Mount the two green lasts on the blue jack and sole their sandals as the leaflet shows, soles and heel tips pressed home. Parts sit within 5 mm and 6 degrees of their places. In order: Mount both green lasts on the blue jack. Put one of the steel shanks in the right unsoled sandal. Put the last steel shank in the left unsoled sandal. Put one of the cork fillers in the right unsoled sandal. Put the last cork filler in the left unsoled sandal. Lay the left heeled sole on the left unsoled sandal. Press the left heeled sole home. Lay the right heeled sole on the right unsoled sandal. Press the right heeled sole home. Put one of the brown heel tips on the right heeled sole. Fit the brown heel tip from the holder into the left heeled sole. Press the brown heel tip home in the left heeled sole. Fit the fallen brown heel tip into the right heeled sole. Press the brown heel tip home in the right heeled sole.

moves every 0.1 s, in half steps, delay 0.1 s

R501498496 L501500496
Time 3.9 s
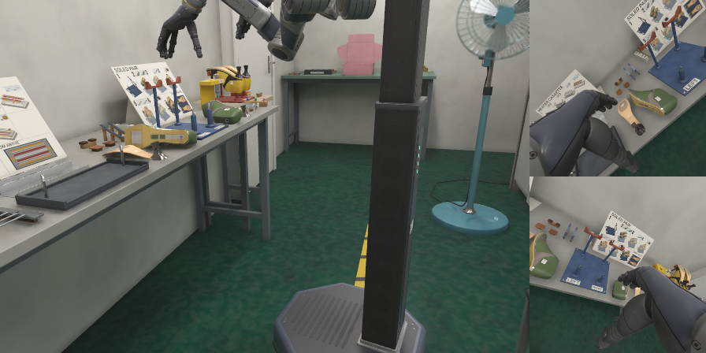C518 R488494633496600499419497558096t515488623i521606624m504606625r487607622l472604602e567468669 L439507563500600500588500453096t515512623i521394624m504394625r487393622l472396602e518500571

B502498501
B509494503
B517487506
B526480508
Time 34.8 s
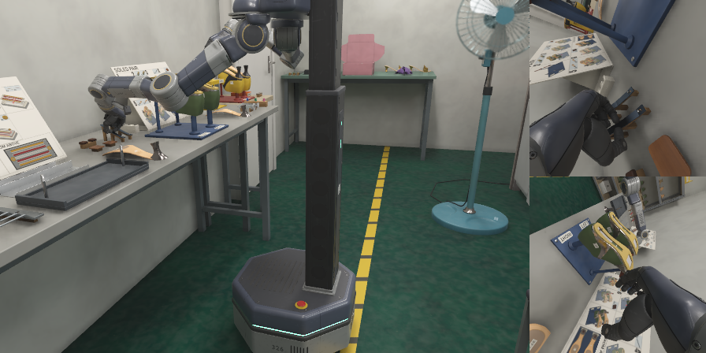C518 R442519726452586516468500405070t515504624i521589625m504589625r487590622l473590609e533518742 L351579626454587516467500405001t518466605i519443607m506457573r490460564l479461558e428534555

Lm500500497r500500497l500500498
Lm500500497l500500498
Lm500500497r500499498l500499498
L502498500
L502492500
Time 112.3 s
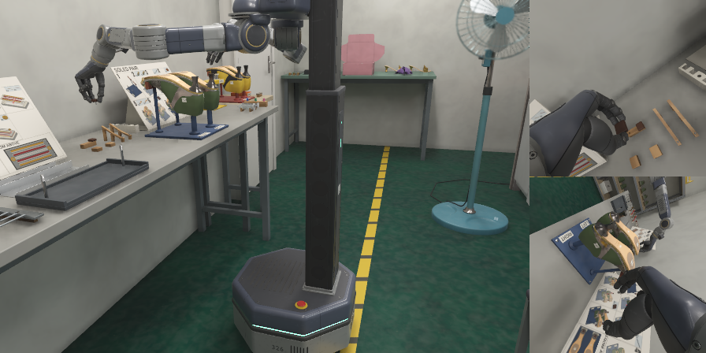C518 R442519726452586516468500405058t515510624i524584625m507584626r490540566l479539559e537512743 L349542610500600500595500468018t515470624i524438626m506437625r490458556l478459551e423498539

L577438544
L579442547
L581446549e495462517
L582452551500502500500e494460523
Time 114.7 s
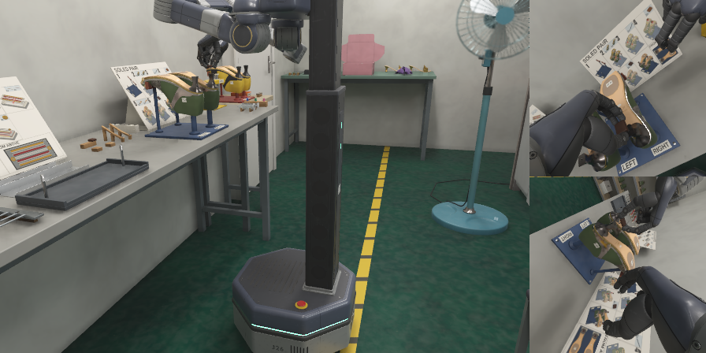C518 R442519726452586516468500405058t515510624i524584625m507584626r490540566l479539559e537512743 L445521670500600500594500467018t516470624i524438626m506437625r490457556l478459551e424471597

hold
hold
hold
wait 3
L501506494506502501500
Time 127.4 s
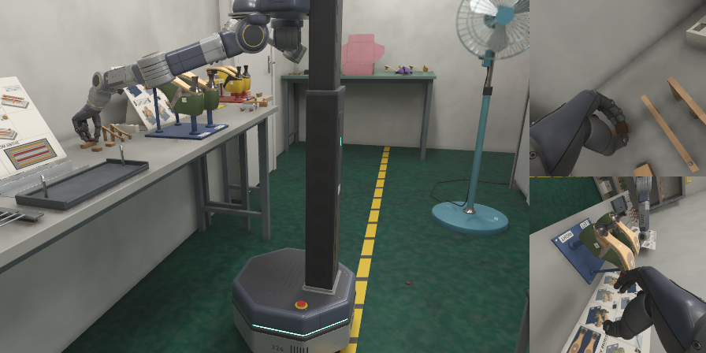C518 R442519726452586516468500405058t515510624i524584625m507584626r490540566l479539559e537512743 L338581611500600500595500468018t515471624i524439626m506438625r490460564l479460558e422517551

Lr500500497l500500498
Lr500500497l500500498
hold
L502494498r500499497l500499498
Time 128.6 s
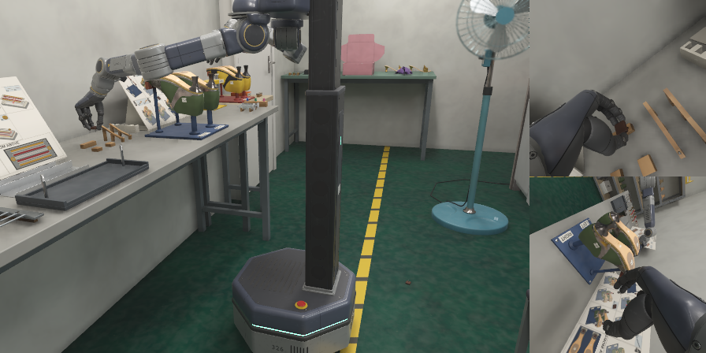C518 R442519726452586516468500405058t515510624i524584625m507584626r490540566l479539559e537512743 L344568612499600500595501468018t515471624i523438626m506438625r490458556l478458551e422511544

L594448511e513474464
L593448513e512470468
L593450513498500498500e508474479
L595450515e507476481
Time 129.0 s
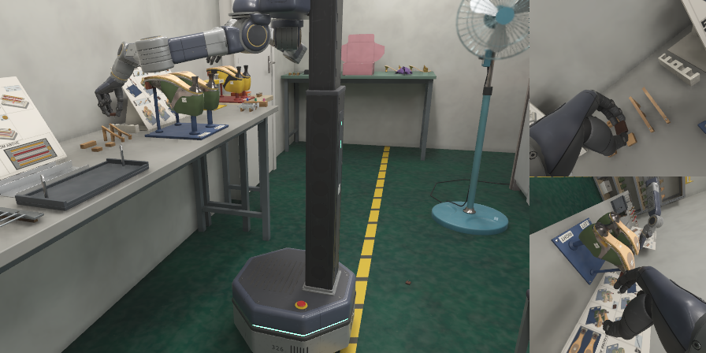C518 R442519726452586516468500405058t515510624i524584625m507584626r490540566l479539559e537512743 L363557614499600500595501468018t515471624i523439626m506438625r490458556l478458551e426505535

L596450517e504472487
L596450517
L596450519
L593450523
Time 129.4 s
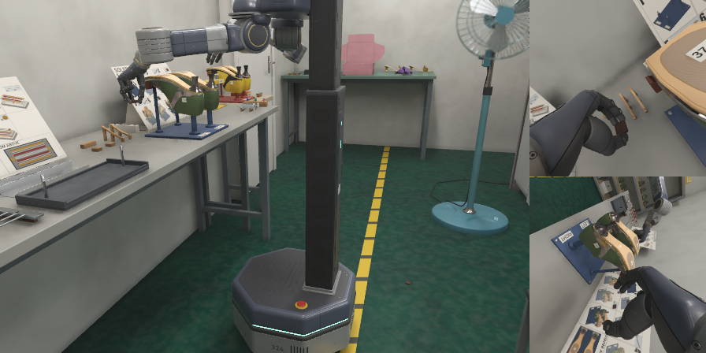C518 R442519726452586516468500405058t515510624i524584625m507584626r490540566l479539559e537512743 L383546618499600500595501468018t515471624i523439626m506438625r490458556l478458551e427499532

Re500500500 L593450525e486464524
L593450527e482462531
L590448530e480458545
L590448532500498498500
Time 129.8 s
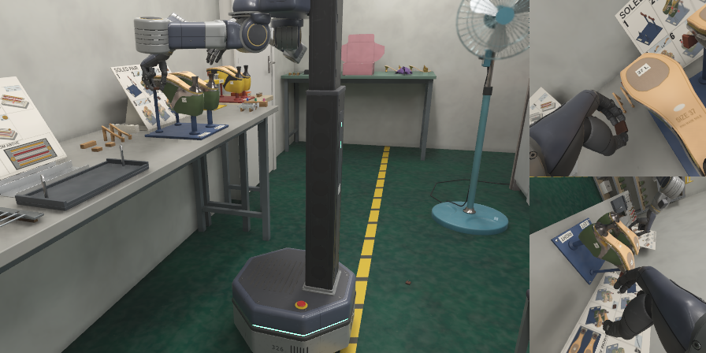C518 R442519726452586516468500405058t515510624i524584625m507584626r490540566l479539559e537511743 L403535623499600500595501469018t515471624i523439626m506438625r490458556l478458551e425493535

L589450534
L583452537e479452573
L579458537e490430569
L569470533e496436564
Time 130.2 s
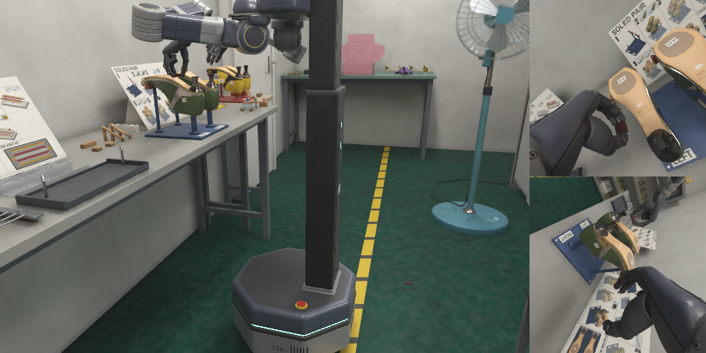C518 R442519726452586516468500405058t515510624i524584625m507584626r490540566l479539559e537512744 L422525630500600500595500470018t515471624i523439626m506438625r490458556l478458551e420483549

L555488524e497466552
L534500514
L513502504
hold
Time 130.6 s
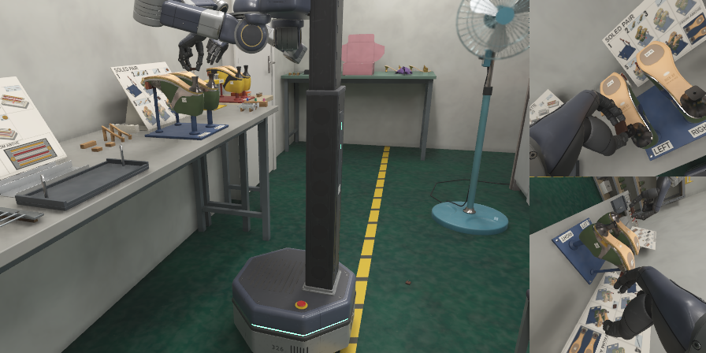C518 R442520726452586516468500405058t515510624i524584625m507584626r490540566l479539559e537512743 L433521636500600500595500470018t515471624i523439626m506438625r490458556l478458551e419474560

hold
hold
L500506498506500501500
L501514496512500502500
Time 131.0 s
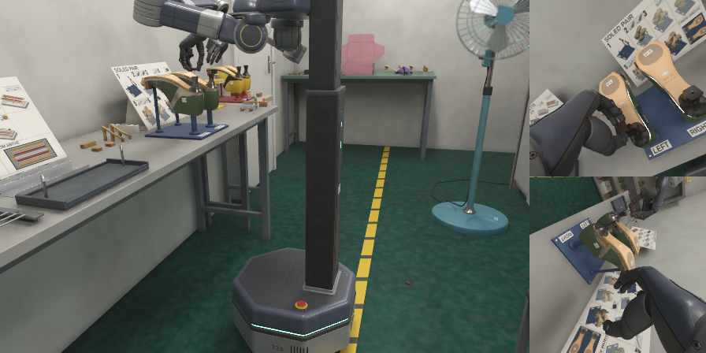C518 R442519726452586516468500405058t515510624i524584625m507584626r490540566l479539559e537512743 L434521636500600500595500469018t515471624i523439626m506438625r490458556l478458551e419474561

L501516494510502502500
L501514496506502501500
L501512496
L501512496
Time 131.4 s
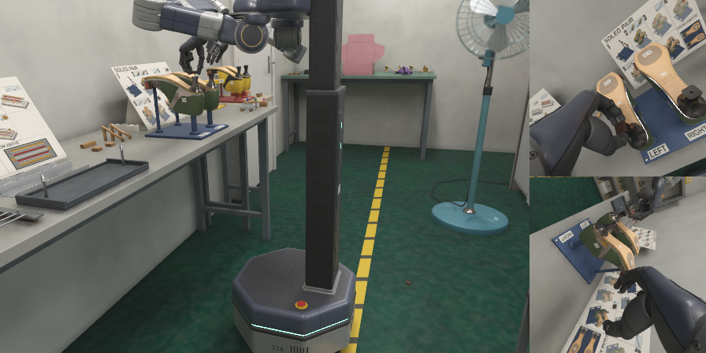C518 R442519726452586516468500405058t515510624i524584625m507584626r490540566l479539559e537512743 L433524636499600506595503469018t515471624i523439626m506438625r490458556l478458551e419477558

L500510498
hold
hold
hold
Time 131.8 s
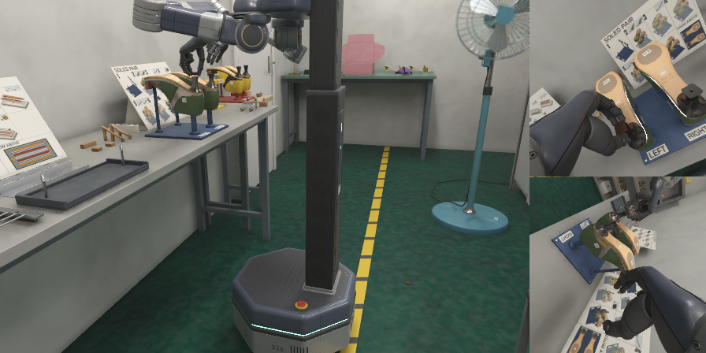C518 R442519726452586516468500405058t515510624i524584625m507584626r490540566l479539559e537512743 L433525636499600507595503469018t515471624i523439626m506438625r490458556l478458551e419478557

Lt501491498i499505499m500504499r500499500
L500502498t500499500i500501500m500501500r500500499
L500500498t500501500i500499500m500499500r500501500
L503496496t500502500i500497500m500497500r500501500
L503486496t500503500i500496500m500496500
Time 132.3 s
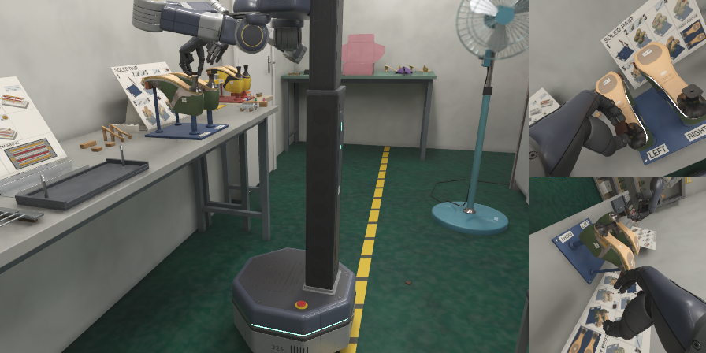C518 R442519726452586516468500405058t515510624i524584625m507584626r490540566l479539559e537512743 L433525636499600507595503469021t515474625i523438626m506437625r490458555l478458551e419478557

L505476497t500507500i500490500m500492500r500500502l500501501
L511476494498500500500t500504500m500493500r500499505l501503503
L519480493494500499500i500495500r500501505l500501504
L528488491490498498500r500501503l500501503
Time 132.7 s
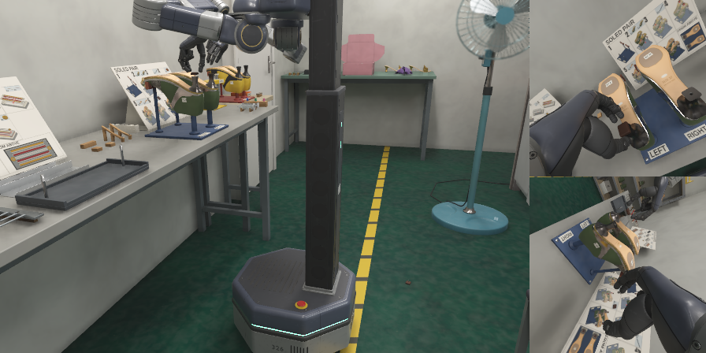C518 R442519726452586516468500405058t515510624i524584625m507584626r490540566l479539559e537512743 L434522636499600506595503469035t514479625i523429626m506429625r490459558l478459552e419476558

L532496490490498498500t501500500r500501505l500499504e503478529
L524504492494500499500l501501504e503486517
L511510496r500499503l501501504
L503512496r500500502
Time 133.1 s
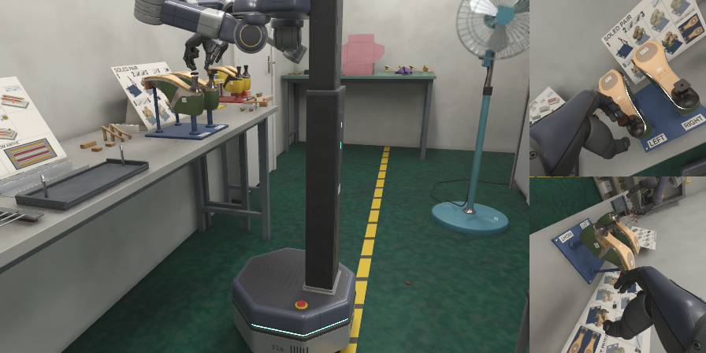C518 R442520726452586516468500405058t515510624i524584625m507584626r490540566l479539559e537512743 L440521634500600500595500470036t515479624i523428626m506428625r490460564l478460557e419472563

L501510496
L501510496i500500499
L503512496498500500500m501499500
L503512496
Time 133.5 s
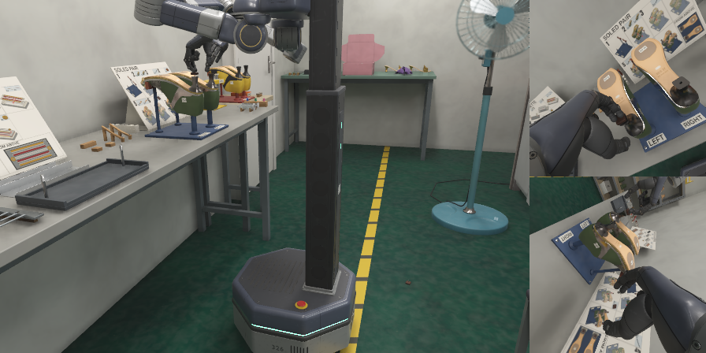C518 R442519726452586516468500405058t515510624i524584625m507584626r490540566l479539559e537512743 L440522634500600500595500469035t515479624i523428625m506429625r490460566l479461560e419473563

hold
Lm500497501
Li501498501m500497502
L501508496m500496502
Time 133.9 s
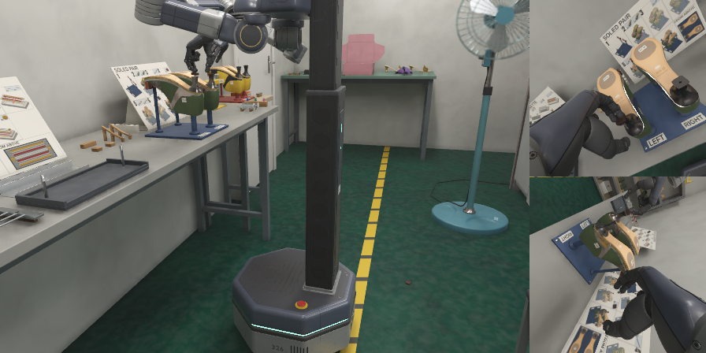C518 R442519726452586516468500405058t515510624i524584625m507584626r490540566l479539559e537512743 L440523634499600500595501469034t515479624i523429624m506430624r490460566l479461560e419473564

L501504496i501497501
L501498496i501497501m500496502
L498492498m500496502
L498490498i500498501
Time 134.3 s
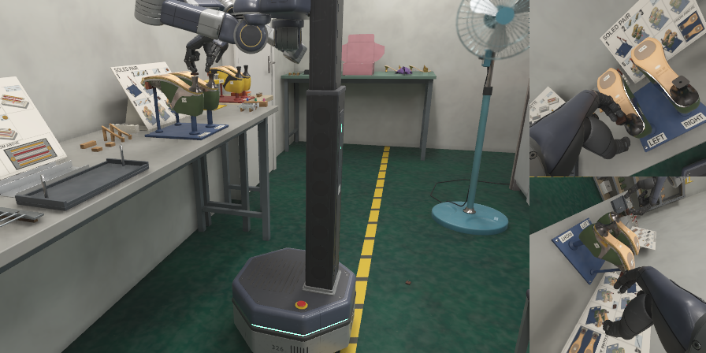C518 R442520726452586516468500405058t515510624i524584625m507584626r490540566l479539559e537512744 L440522634499600499595500469036t515479624i524427625m506427625r490460566l479461560e419473564

L503492496i499501500m500501500
Lm500502499
Lm500502499
L500498498
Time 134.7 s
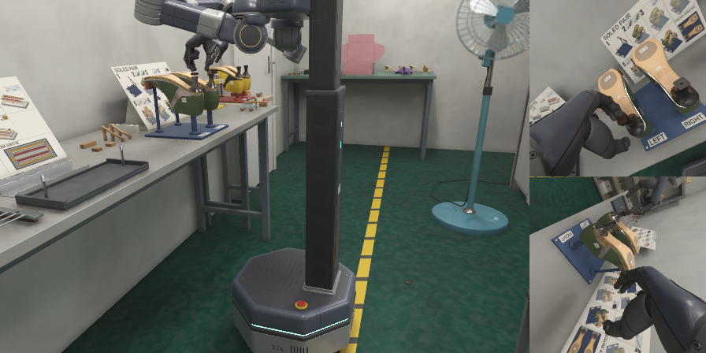C518 R442519726452586516468500405058t515510624i524584625m507584626r490540566l479539559e537512744 L440521634500600499595500469037t515479624i524427626m506426626r490460566l479461560e419472563

Lt500496500i500505500m500505500
L496500499t500495500i500506500m500506500
L494500499t500495500i500506500m500506500
L492500499t500496500i500506500m500506500
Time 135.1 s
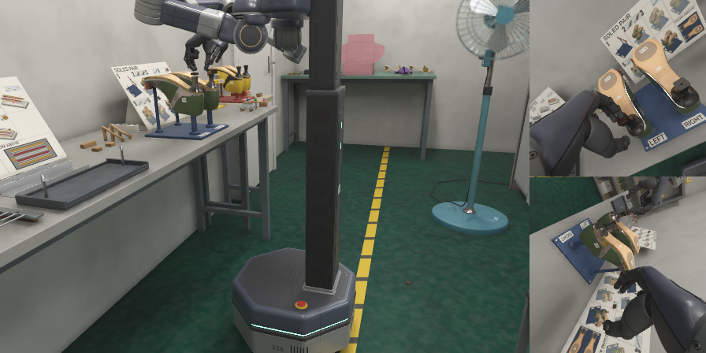C518 R442519726452586516468500405058t515510624i524584625m507584626r490540566l479539559e537512743 L439521634500600499595500469030t515476624i523431626m506431626r490460566l479461560e419473563

L492498499t500496500i500506500m500506500
L492498501t500496500i500506500m500506500
L494500501t500495500i500506500m500506500
L494500499t500495500i500506500m500506500
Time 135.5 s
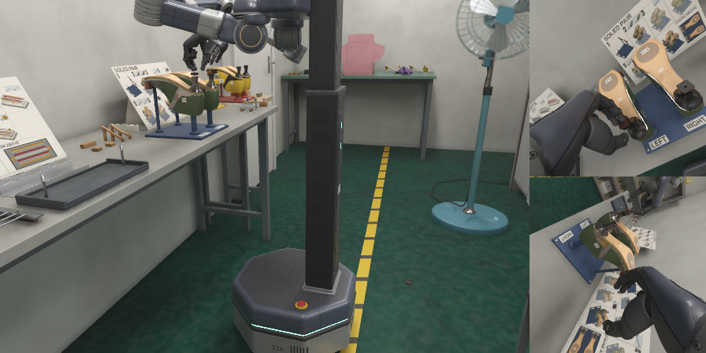C518 R442519726452586516468500405058t515510624i524584625m507584626r490540566l479539559e537512743 L437521635500600499595500469017t515471625i524439626m506438626r490460566l479461560e419473562

L492500499t500495500i500506500m500506500
L492500501t499495500i500507500m500507500
L494500501t499495500m500505499
L494498501t500495500i500504499
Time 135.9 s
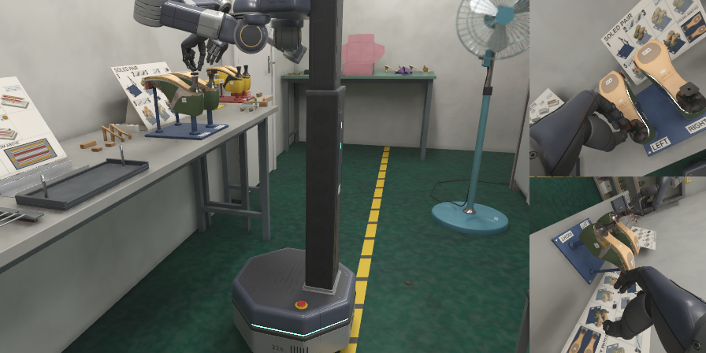C518 R442519726452586516468500405058t515510624i524584625m507584626r490540566l479539559e537512743 L435521635500600499595500469004t515465625i524446626m506446626r490460566l479461560e419474561

L494498501t500495500
L496500499t500497500
Lt501495498i499503499m500503499r500500499l500500499
Lt501489496i498506498m499506498r500500497l500500498
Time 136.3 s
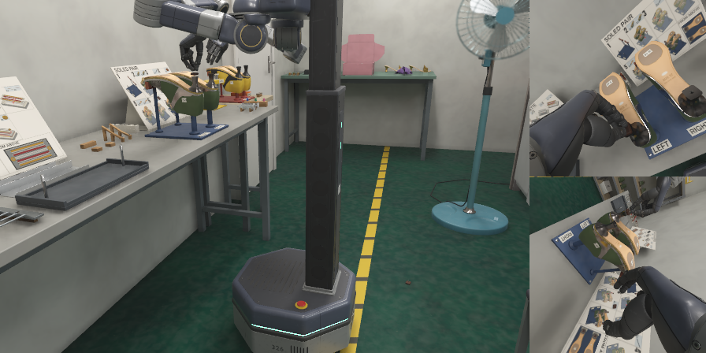C518 R442519726452586516468500405058t515510624i524584625m507584626r490540566l479539559e537512743 L434521636500600499595500469000t515460625i524449626m506449625r490460566l479461560e419474561

Lt502483493i498508497m499508496l501500497
Lt501492497i499504498m499504498r500500497l501499497
L503504496t500498499i500501499m500501499r500500497
L503510496r500500497l500500498
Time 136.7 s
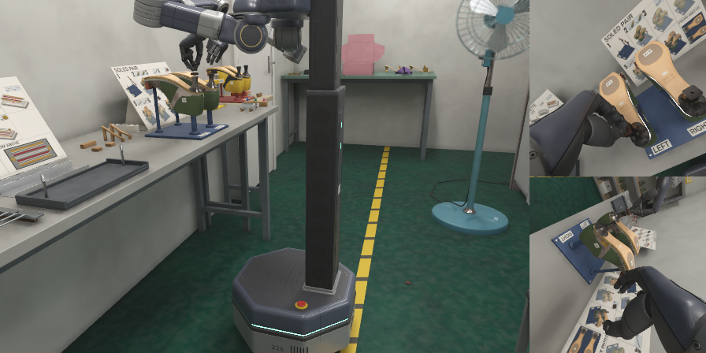C518 R442519726452586516468500405058t515510624i524584625m507584626r490540566l479539559e537512743 L434521636500600499595500469000t515458624i524451625m506451625r490460563l479461557e419474561

L501512496500496500500r500499498l500499498
L500510498502494500500e501496504
L501508496500494500500t501491497i498504499m500504498
L501508496t502485494i498506497m499506497r500499499
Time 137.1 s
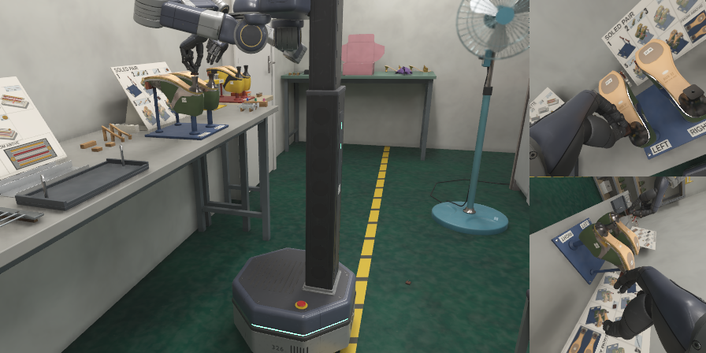C518 R442519726452586516468500405058t515510624i524584625m507584626r490540566l479539559e537512743 L434522636500600500596500472000t515459624i524451625m506451624r490459560l479459554e419474562

Lt502484494i498507497r500499498l500500498
hold
Lr499499498l500499498
L501510494r499499498
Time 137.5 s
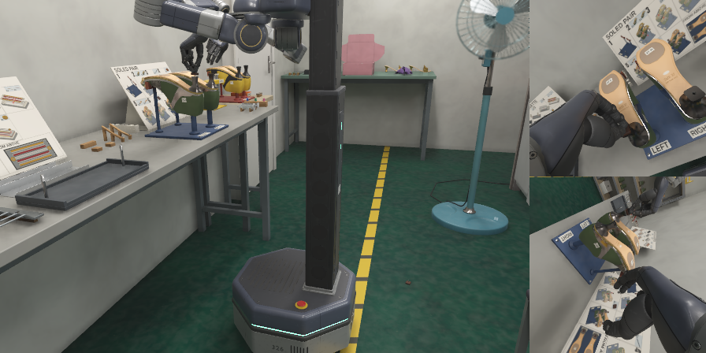C518 R442520726452586516468500405058t515510624i524584625m507584626r490540566l479539559e537512743 L434523636500600500596500473000t515457623i524451625m505452624r490458558l478459552e419474562

L501512494l500499499
L501516492
L501518492r500499499
L501518492
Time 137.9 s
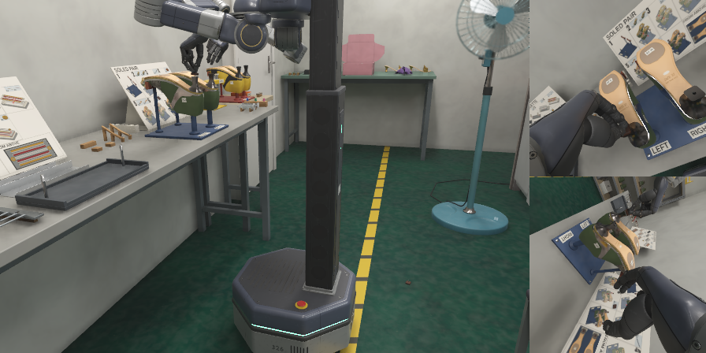C518 R442519726452586516468500405058t515510624i524584625m507584626r490540566l479539559e537512743 L434523636499600500596501473000t515457623i524452625m505452623r490457556l478458551e419474562

hold
Lm500505498
L501518494
hold
L501520492
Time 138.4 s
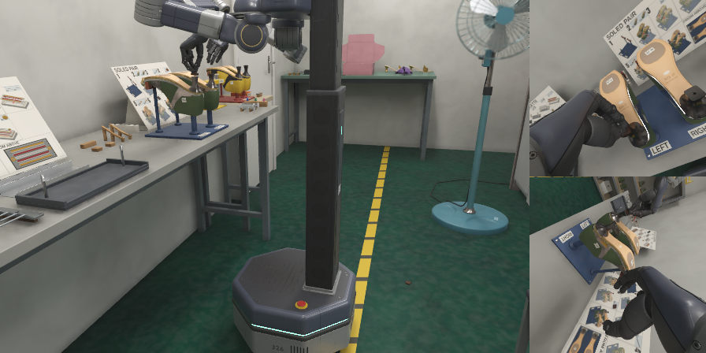C518 R442519726452586516468500405058t515510624i524584625m507584626r490540566l479539559e537512743 L434523636499600500596501473000t515457623i524452624m505452623r490457556l478458551e419474562

L499520492
L499522492
L499526492
hold
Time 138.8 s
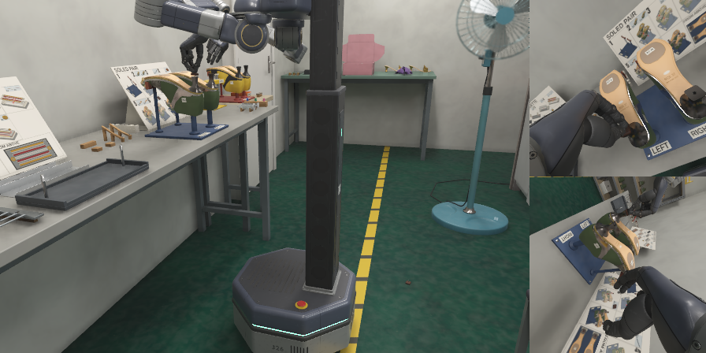C518 R442519726452586516468500405058t515510624i524584625m507584626r490540566l479539559e537512744 L434523636499600500596501473000t515457623i524452624m505452623r490457556l478458551e419474561

hold
hold
L501506494
L501490492498502500500
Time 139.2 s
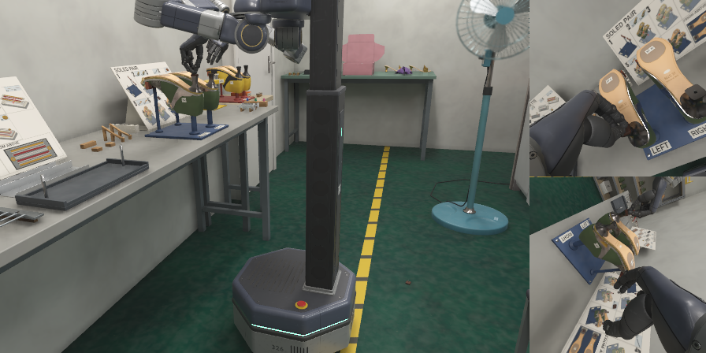C518 R442519726452586516468500405058t515510624i524584625m507584626r490540566l479539559e537512744 L433524636500600500596500473000t515457623i524451625m505452624r490457556l478458551e419475561

L498470489501506504500
L497454485504510509500
L492454478508516514500e508506455
L487464471511522518500e510524435
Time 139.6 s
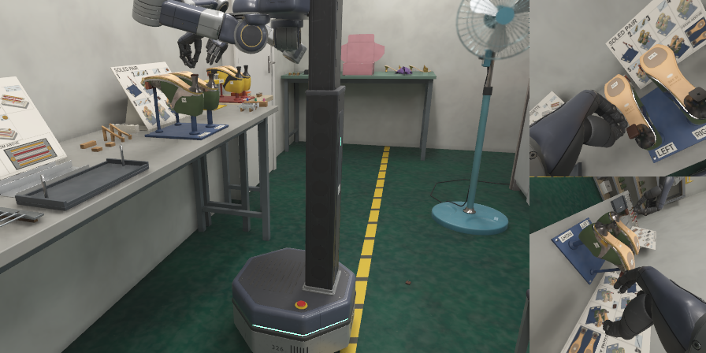C518 R442519726452586516468500405058t515510624i524584625m507584626r490540566l479539559e537512744 L432517634496600502594505467000t515457623i524451625m505452624r490457556l478458551e420473558

L481470468513526521500
L477472467513526521500
L478472466512526523500
L481476468511526520500t501494498i498503499m501502499r500499498l500499498
